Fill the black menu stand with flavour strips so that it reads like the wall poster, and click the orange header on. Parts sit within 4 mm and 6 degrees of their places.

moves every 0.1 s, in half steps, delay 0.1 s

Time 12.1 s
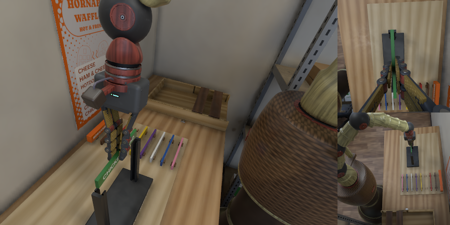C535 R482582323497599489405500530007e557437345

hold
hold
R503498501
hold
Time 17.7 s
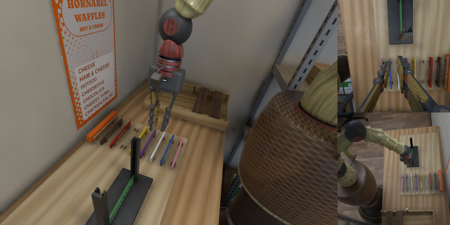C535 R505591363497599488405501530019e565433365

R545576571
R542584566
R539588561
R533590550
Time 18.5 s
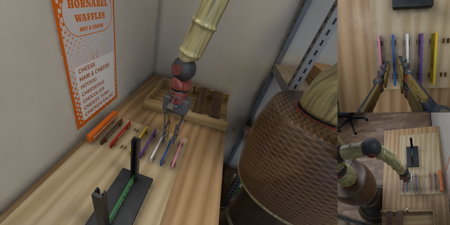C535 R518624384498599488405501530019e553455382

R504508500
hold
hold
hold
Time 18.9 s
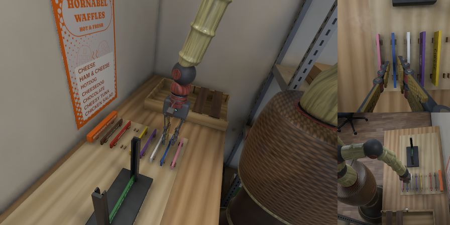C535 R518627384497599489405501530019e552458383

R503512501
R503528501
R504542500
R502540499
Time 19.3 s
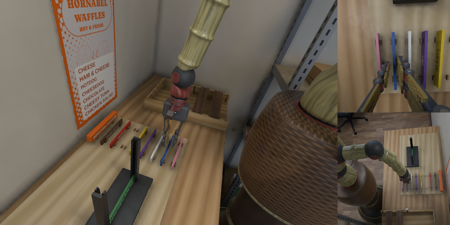C535 R518631384498599489405501530019e551461383

R503534501
R503524501
R503512501
hold
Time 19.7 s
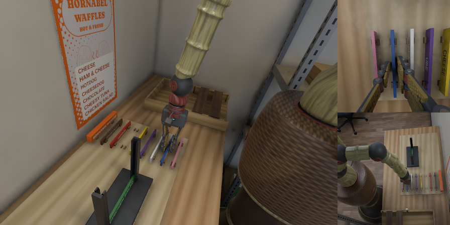C535 R518638384498599489405501530019e549468384

hold
R503496501501500502481
R503496501
hold
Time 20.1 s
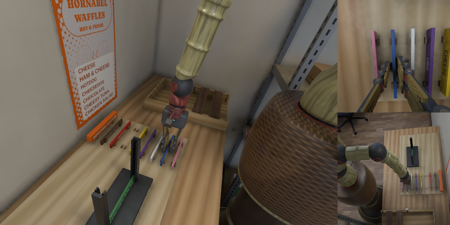C535 R518638384497599489405501530019e549468383

hold
hold
hold
hold
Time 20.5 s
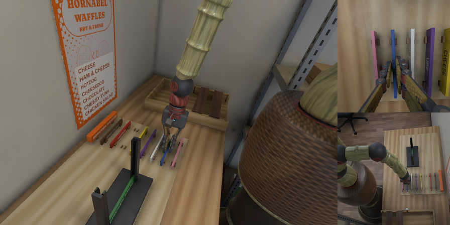C535 R518638384497599489405500530008e549468383

hold
hold
hold
hold
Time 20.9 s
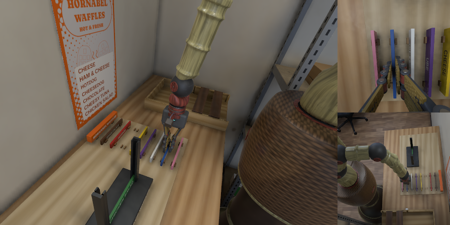C535 R518638384497599489405500530007e549468383

hold
R503482501
R504466500
R503446498
R504434495
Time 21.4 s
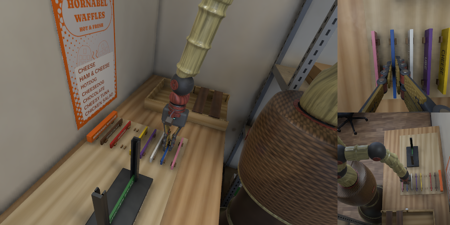C535 R518635384497599489405500530007e550465383

R498412492
R495394487
R489384478
R486386469
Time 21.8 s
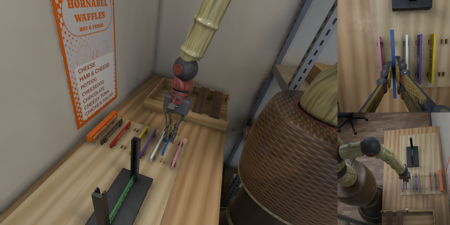C535 R517619382496599489405499530007e555451380

R479390457
R472396449
R463404438
R460414429
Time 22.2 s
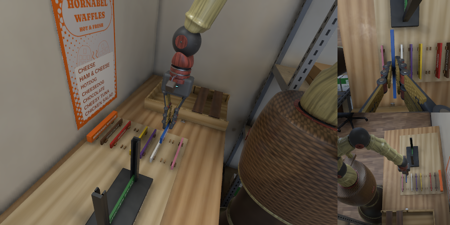C535 R513597375496599490405500530007e564435373

R453426418
R449436412
R447450408
R445460405
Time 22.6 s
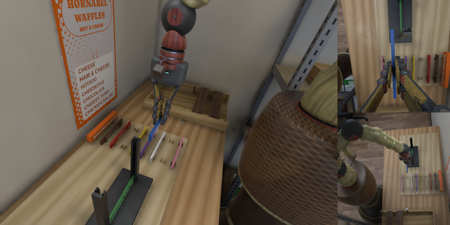C535 R503583359497599490405500530007e568429363

R443472401
R444484398
R444496403
R450508409
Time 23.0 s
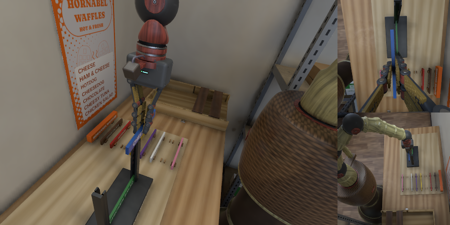C535 R491577339497599490405500530007e564430353

R461516430
R477522453
R490514480
R500504496
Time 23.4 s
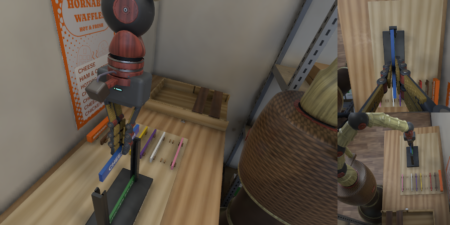C535 R482580324498599490405501530007e558436346

R504496502498500501500
hold
hold
R503514501
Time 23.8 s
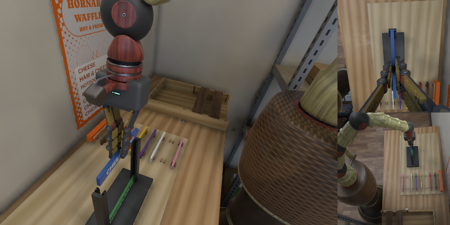C535 R482581324497599489405500530007e557436346

R504530502
R505538504
R502536503
R504546502
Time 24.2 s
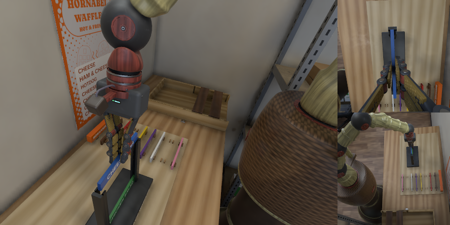C535 R482587324497599489405501530007e554439345

R505564501
R504580502
R503590501
R503594501
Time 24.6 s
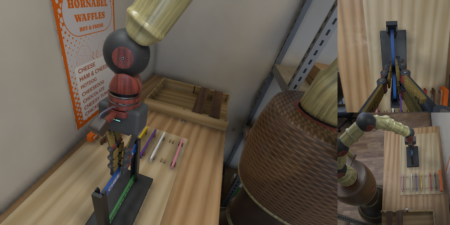C535 R482599324497599489405501530007e548447344

R504592502
R504582502
R504572502
R503554501
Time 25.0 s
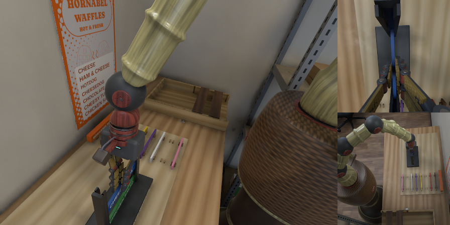C535 R482618324497599489405501530007e540460343

R503536501500500500512
R503514501
hold
hold
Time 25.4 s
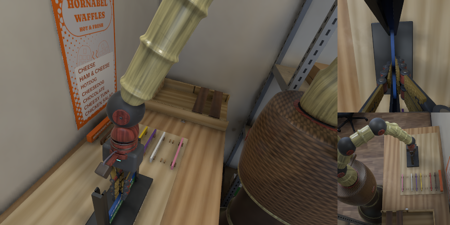C535 R482627324498599489405501530008e537467342

R503496501
hold
hold
hold
R503472501
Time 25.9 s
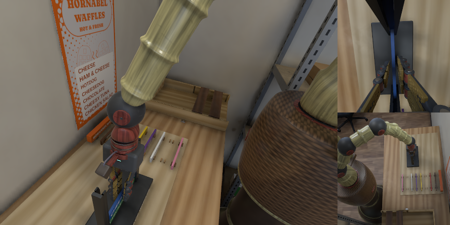C535 R482627324497599489405501530019e537467342

R504446500
R503412501
R505396501
R502382503
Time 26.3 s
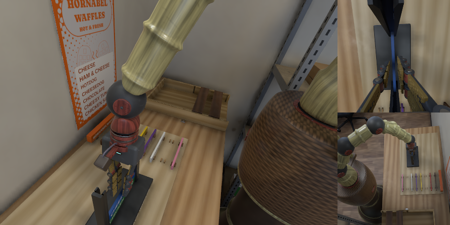C535 R482618324497599489405501530019e541460343

R501382506
R497384518
R490390534
R482408560
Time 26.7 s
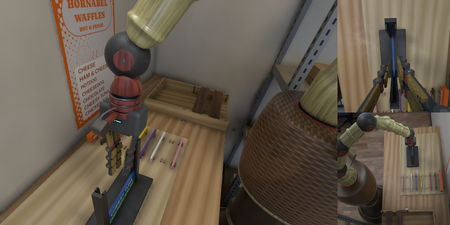C535 R482595325497599489405500530019e550445346

R475432583
R469466600
R466494607
R469522607
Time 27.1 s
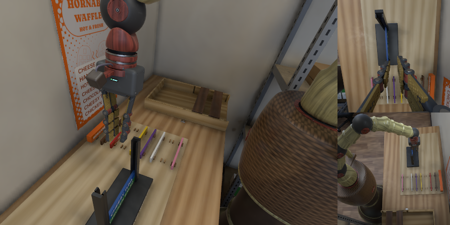C535 R477582340497599489405501530019e554438354

R467534604
R471546599
R472550596
R473556595
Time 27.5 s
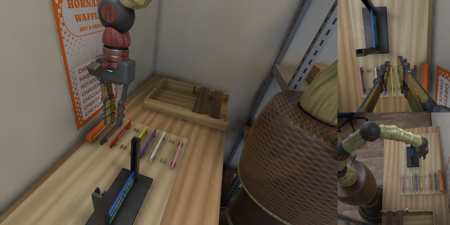C535 R469588361498599488405502530019e547445365

R472560594
R472564589
R473568586
R473570584
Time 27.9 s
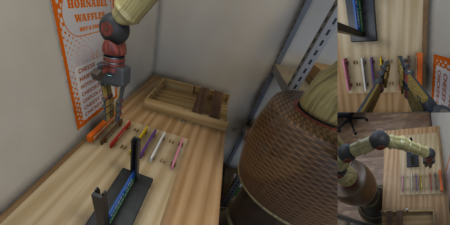C535 R463601380498599488405502530019e539457376

R475574583
R478576576
R480576568
R486564550
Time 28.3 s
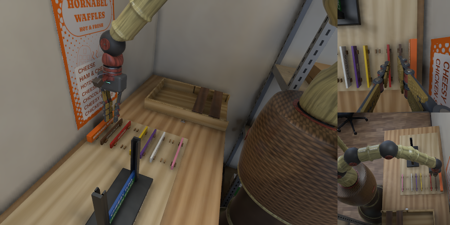C535 R458616397498599488405502530019e533473386

R492548530
R498524513
hold
hold
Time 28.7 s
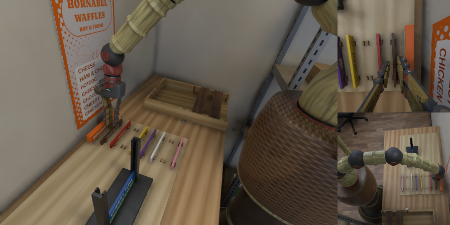C535 R455627404498599488405502530019e530484390

hold
hold
hold
R502514499
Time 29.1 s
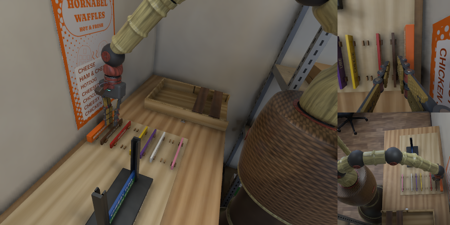C535 R455627404497599489405501530019e530484390

R502530499
R503542498
R501540502
R503534501
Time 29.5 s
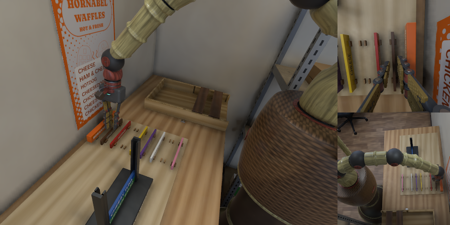C535 R455633404498599489405501530019e528488390

R503524501
R504510500
hold
hold
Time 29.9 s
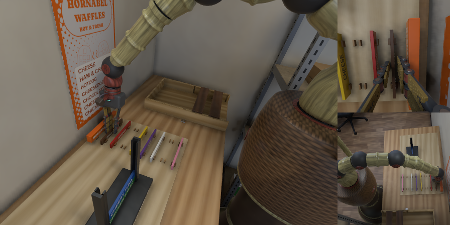C535 R455639404498599489405501530019e527493391

R503496501501500502481
hold
hold
hold
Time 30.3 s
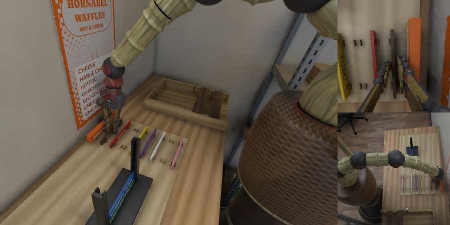C535 R455639404497599489405500530019e527493391

hold
hold
hold
hold
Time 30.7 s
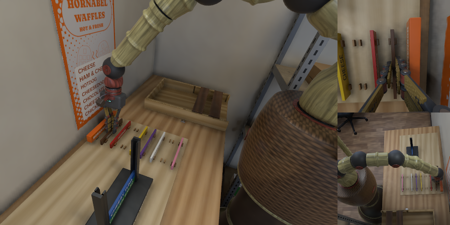C535 R455639404497599489405500530007e527493391

hold
hold
hold
hold
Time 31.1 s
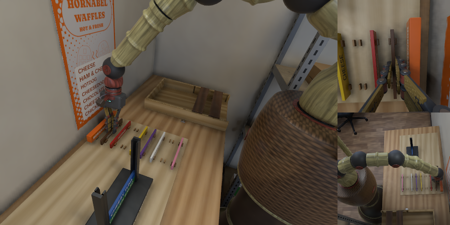C535 R455639404497599489405500530007e527493391

R502480499
R503464498
R505444490
R512434477
R517420455
